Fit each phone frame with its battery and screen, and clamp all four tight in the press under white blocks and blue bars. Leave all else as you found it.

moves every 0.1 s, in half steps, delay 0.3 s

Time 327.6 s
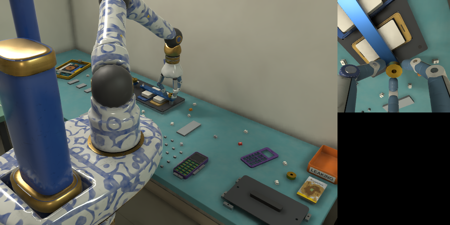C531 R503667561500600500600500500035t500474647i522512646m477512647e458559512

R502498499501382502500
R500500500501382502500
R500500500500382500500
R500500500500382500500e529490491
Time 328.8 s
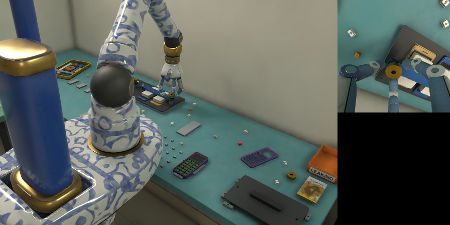C531 R503667561500600500413500549036t500474647i522513646m477513647e480550505

R502500499500382500500t500505500i497498501m505498500
R500500500500384500500t500505500i496498500e531502490
R500500500500400500500t500505500i495497500m505497500
R500500500500428500500t500501500i495497500m501500500
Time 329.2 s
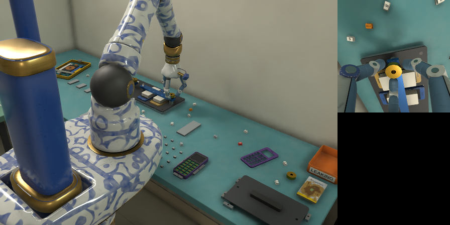C531 R503667561500600499403500476035t500475647i522513646m477513647e486550503

R500500500501484502500i495497500
R500500500501542502500t500508496i492495495m511495495
R498500501500586500500t500515493i484490490m520489489
R498500501500610500500i483491490m519488490
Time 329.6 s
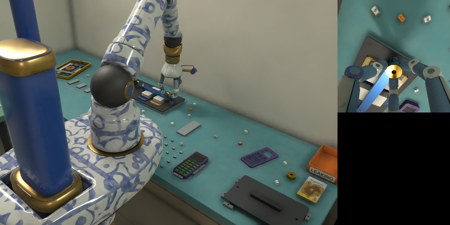C531 R503667561500600499444500417027t500479647i518511648m480511648e492550501

R499498498500618500500t500516493i480491489m519487489e458498514
R499498498500618500500t500518492i478490487m520485487
R500498500498620501500t500519490i476489485m523484485
R500498500498620501500
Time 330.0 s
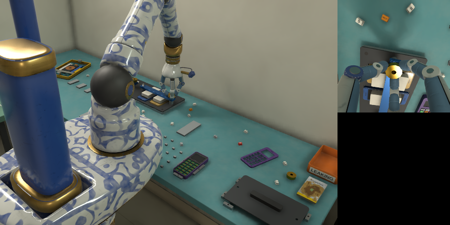C531 R503668561499600500405499468024t500480646i518509646m483511646e486550503

R500498500499618498500
R500498500499618498500t500519491e458506514
R500498500500618500500
R500498500500620500500
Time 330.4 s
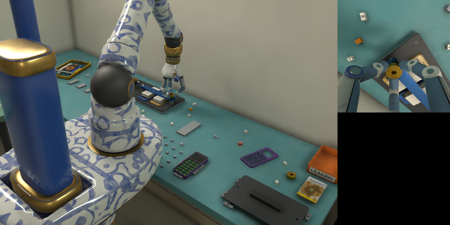C531 R503668561499600499415500552023t500481646i517509646m483510646e478551506

R500498500500618500500
R500498500500618500500
R502498499500618500500e460514510
R502498499500618500500
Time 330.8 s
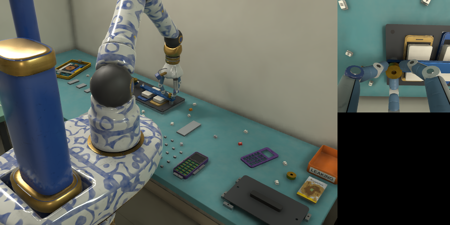C531 R503668561500600500485500599023t500481646i517509646m483510646e470553508

R501498497499620498500
R501498497499620498500
R501498497500620500500
R501498497500618500500e469520508
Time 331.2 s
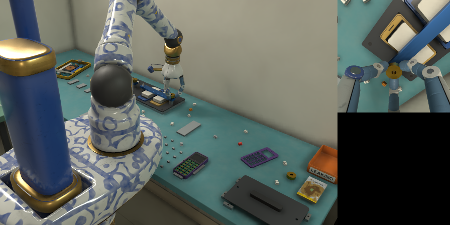C531 R503668561499600500565501576023t500481646i517509646m483510646e463556510

R501498497500618500500m522483485
R501498497499620498500
R501498497499620498500
R501498497500618500500e470526508
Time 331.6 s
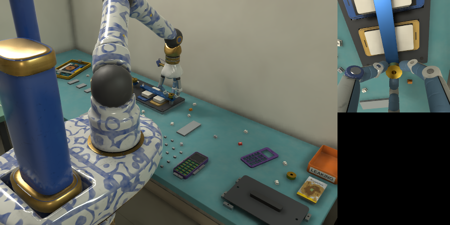C531 R503668561499600500600501509023t500481646i517509646m483510646e458559512

R501498497500618500500
R501498497497616499500
R501498497497598499500
R500498496500576500500
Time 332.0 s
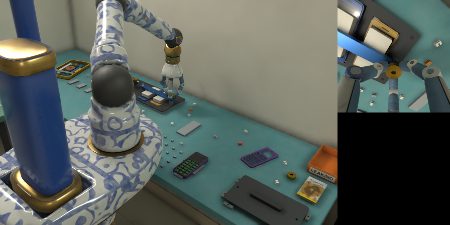C531 R503668561499600500562500422023t500481646i516510646m482509646e451565514

R498498496500546500500
hold
R499498498
hold
